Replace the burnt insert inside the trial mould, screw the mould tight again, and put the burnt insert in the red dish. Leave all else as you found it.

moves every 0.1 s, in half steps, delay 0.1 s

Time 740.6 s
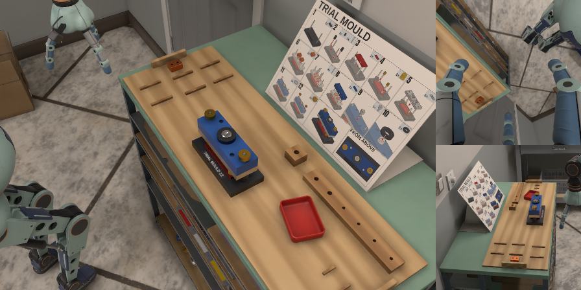C548 R414658464500600500422500563142t500418647i571541647m429541647e338553455

hold
B500499500
B500496500
B501491500
B502486500
B502482500
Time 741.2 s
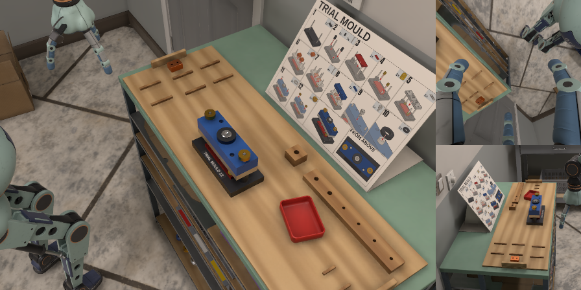C548 R416658463500600500422500563142t500418647i571541647m429541647e341553453

B502478500
B503474500
B503472500
B504469500
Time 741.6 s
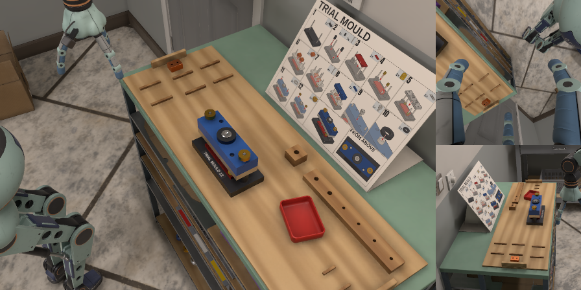C548 R424658457500600500422500563142t500418647i571541647m429541647e350553447

B504466500
B504464500
B504464500
B504463500
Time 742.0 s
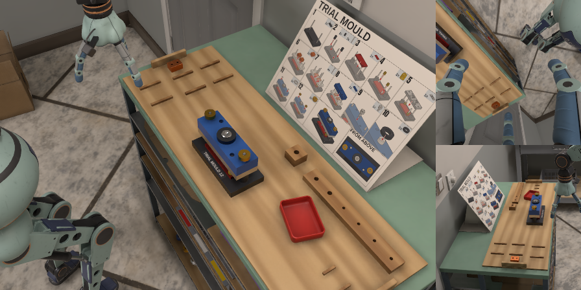C548 R437658449500600500422500563142t500418647i571541647m429541647e363553439

B504463500
B504463499
B504464499
B504466500
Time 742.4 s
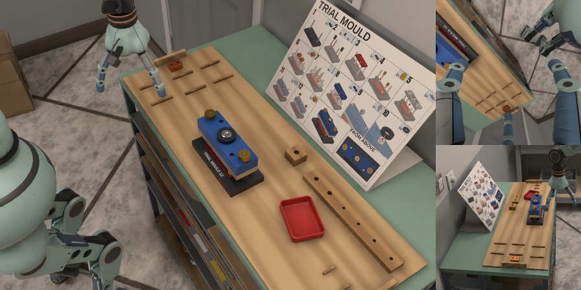C548 R451658440500600500422500563142t500418647i571541647m429541647e377553430

B504467500
B503469500
B503473500
B502476500
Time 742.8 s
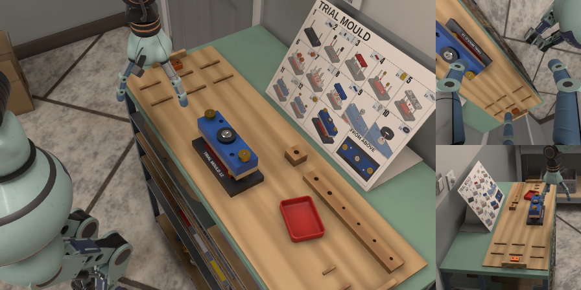C548 R463658433500600500422500563142t500418647i571541647m429541647e388553423

B502480500
B502484500
B502488500
B501493500
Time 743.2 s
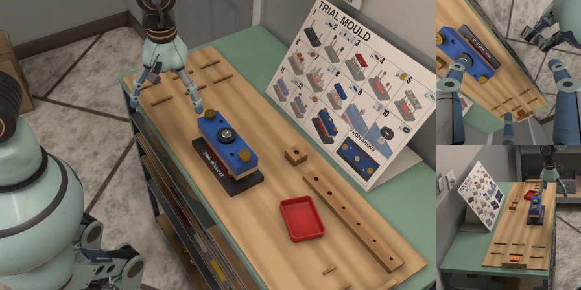C548 R470658428500600500422500563142t500418647i571541647m429541647e394553419

hold
hold
hold
hold
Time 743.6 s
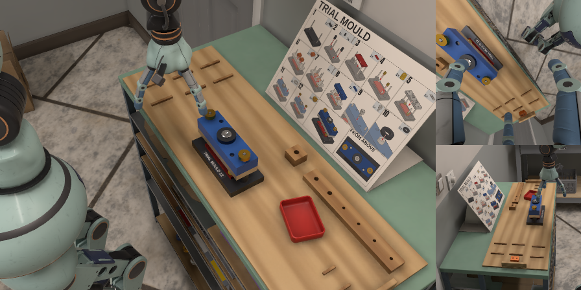C548 R471658428500600500422500563142t500418647i571541647m429541647e395553419

hold
R506504503500542500500t500512500i490494500m510494500
R510508505500584500500
R512510505500598500500t500510499i491495499m509495499
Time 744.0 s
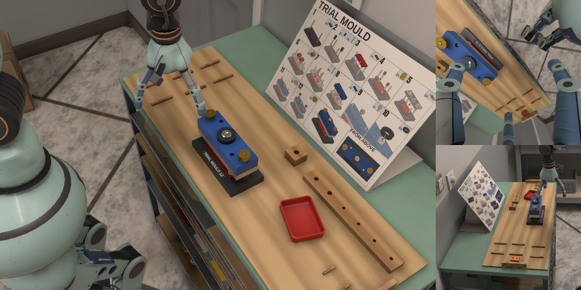C548 R471658428500600500431500572142t500421647i568539647m432539647e395554419

R514508505500602500500t500507499i491495499m509495499
R514508505500602500500t500506500i490495500m510495500
R512510505500600500500t500505500i490494500m510494500
R512510505500600500500t500506500i489494500m511494500
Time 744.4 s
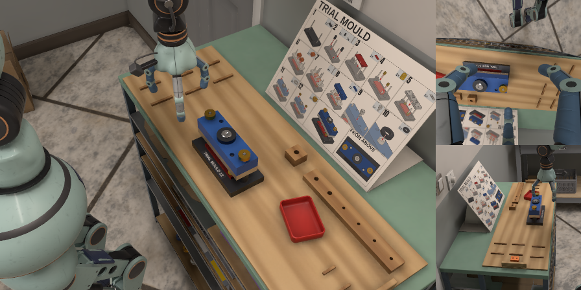C548 R474661429499600500509500600109t500435647i553531647m447531647e400554420

R512510505500600498500t500507500i490494500m510494500
R512510505500600498500t500508500i490494500m510494500
R512508505500600500500t500509500i490494500m510494500
R514508505502600500500t500509500i490494500m510494500
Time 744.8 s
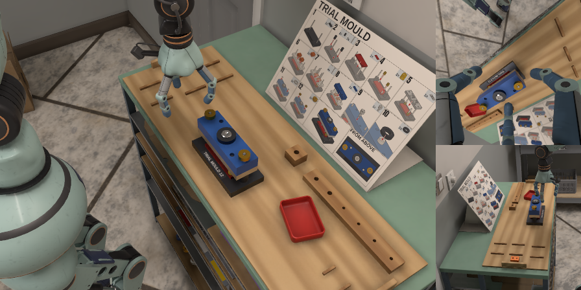C548 R477663430500600499576500566085t500444647i541524647m459524647e403555420

R514510505502600500500t500509500i490494500m510494500
R512510505500602500500t500511500i490494500m510494500
R512508505500600500500t500512500i495497500m505497500
R512510505500602500500t500512500i495498500m505498500
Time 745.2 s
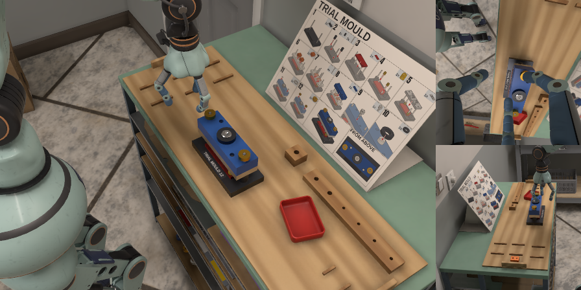C548 R479665431499600500600501505062t500455647i531518647m469518647e406556421

R514510505500602500500t500512500i497498500m503498500
R514508505500600498500t500510498i485491495m515491495
R512508505500600498500t500504500i499499500m501499500
R510510505500602500500t500512496i487492494m513492494
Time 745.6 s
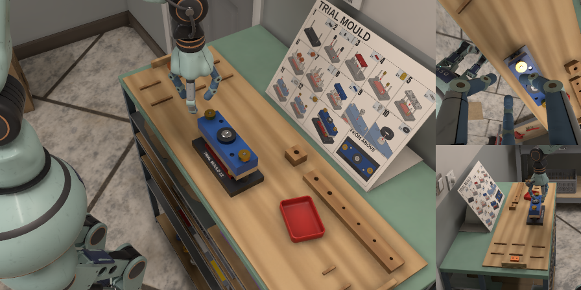C548 R483667432500600500569500428035t500471646i520512645m480512645e410557422

R512510505500602500500t500499501i506504502m494504502
R514510505500602500500
R512510505502600498500t500494502
R512508505500600498500
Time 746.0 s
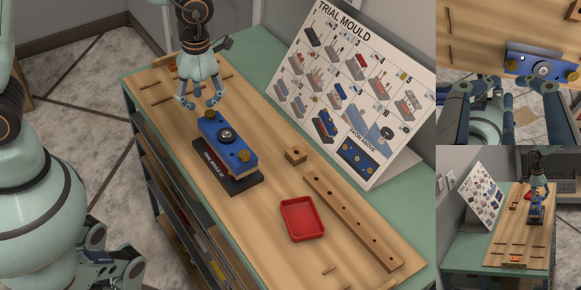C548 R485669434500600500500500400039t500471646i523514646m477514646e413559423

R512508505500600500500
R512510505500600500500
R514510505500598500500
R513508507500586500500
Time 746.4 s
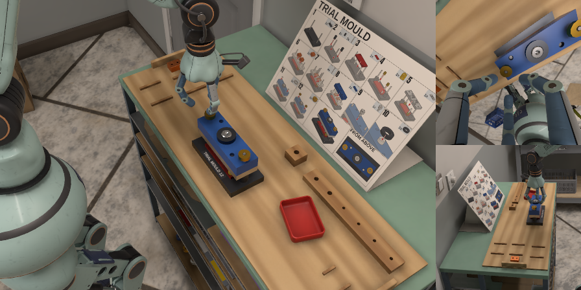C548 R488671435500600500431500427043t500470646i525515646m475515646e416560423

R512510505500572500500
R506506503500542500500
hold
hold
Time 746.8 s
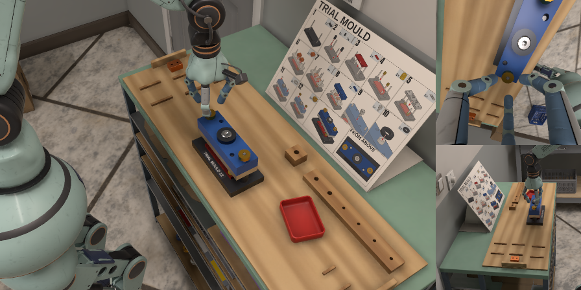C548 R490673435500600500407499463043t500470646i525515646m475515646e418561424

R500500500
hold
hold
R502512500
R504526500500502498500
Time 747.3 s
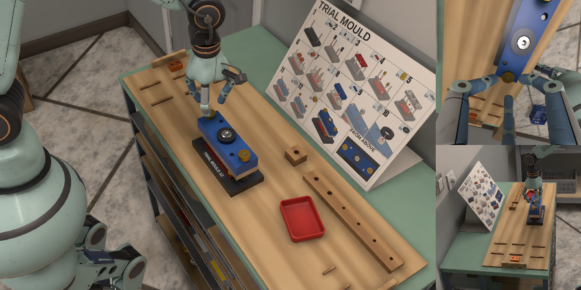C548 R490673436500600500407500462043t500470646i525515646m475515646e419561424

R502530500
R500528500
R500524500
R500520500
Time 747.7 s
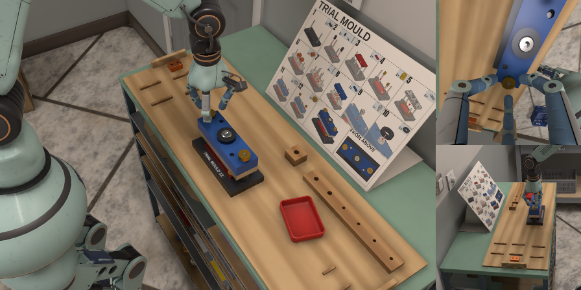C548 R490679435500600500407500463043t500470646i525515646m475515646e422563425

hold
hold
R500500500t500505500i496498500m504498500
hold
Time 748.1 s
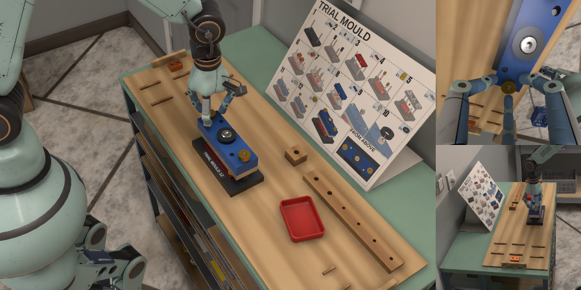C548 R490681435501600500407500463043t500470646i525515646m475515646e423563425

Rt500505500i496497500m504497500
Rt500505500i496497500m504497500
Rt500505500i496497500m504497500
Rt500505500i496498500m504498500
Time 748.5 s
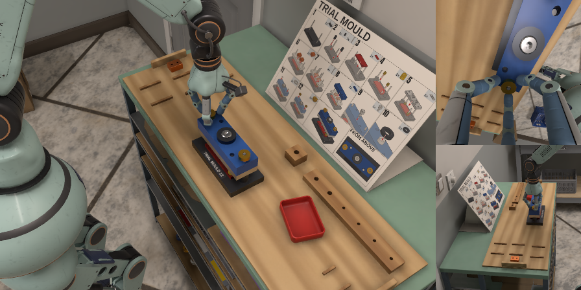C548 R490681435501600500407500463032t500477646i521512647m479512647e423563425

Rt500505500i496498500m504498500
Rt500505500i496498500m504498500
Rt500501499i499499499m502499499
Rt500504498i495497497m506497497
Rt500507496i490495495m510494495
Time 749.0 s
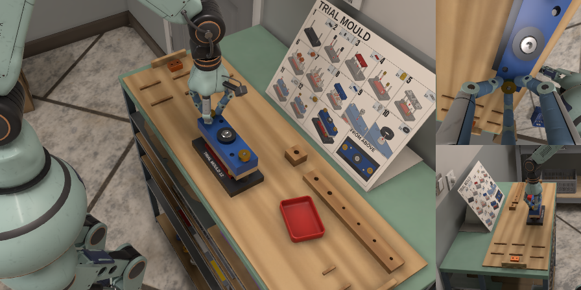C548 R490681435501600500407500463024t500481647i517510646m482510647e423563425

Rt500509496i489494495m511493494
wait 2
R500500502500450500500t500511495i486493493m515492492
R500500502500400500500t500512494i485492492m516491491
R500498502500384500500
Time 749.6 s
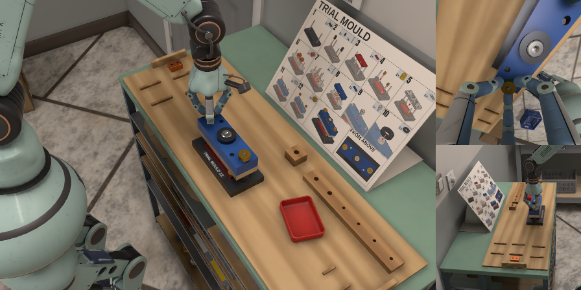C548 R490681436500600500427500432021t500482646i516509646m483510646e423563425

R498498500500382500500
R498498500500380500500
R498498500500380500500
R498498500500382500500
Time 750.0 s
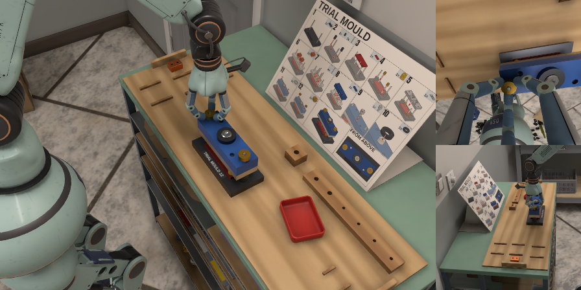C548 R490681436500600500495500400021t500482646i516509646m483510646e423563425

R498498500500382500500
R500498500500382498500
R500498498500382498500
R500498498498384500500
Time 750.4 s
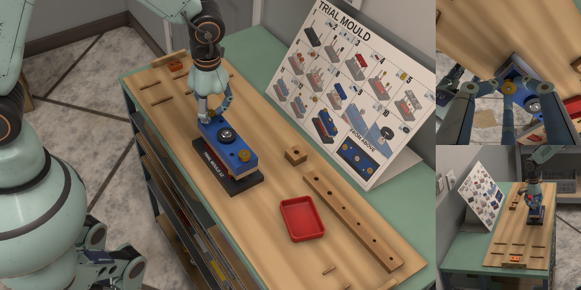C548 R490681436500600501582500442021t500482646i516509646m483509646e422563425

R500500498498380500500
R500498498500380500500
R500498498500382500500
R500500498500382500500
